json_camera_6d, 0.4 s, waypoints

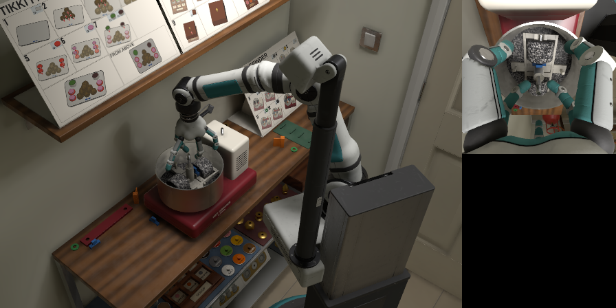R -126 -11 1763, 3 71 71, -6 71 -71, 127, tips 0 -74 147, 70 -23 147, 14 19 147, -69 95 129, -23 -8 147. Base. Camera 2286, 0 -74 -68
{"arm": {"position": [-0.126, -0.011, 1.763], "rotation": [0.998, 0.023, -0.067, -0.063, 0.706, -0.705], "gripper": 0.127, "thumb": [0.000, -0.074, 0.147], "index": [0.070, -0.023, 0.147], "middle": [0.014, 0.019, 0.147], "ring": [-0.069, 0.095, 0.129], "little": [-0.023, -0.008, 0.147]}, "base": [0.000, 0.000, 0.000]}

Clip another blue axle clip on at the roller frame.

{"arm": {"position": [-0.126, -0.013, 1.762], "rotation": [0.997, 0.021, -0.068, -0.063, 0.705, -0.706], "gripper": 0.126, "thumb": [0.000, -0.073, 0.147], "index": [0.062, -0.020, 0.147], "middle": [0.016, 0.023, 0.147], "ring": [-0.064, 0.088, 0.136], "little": [-0.027, -0.009, 0.147]}, "base": [0.000, 0.000, 0.000]}
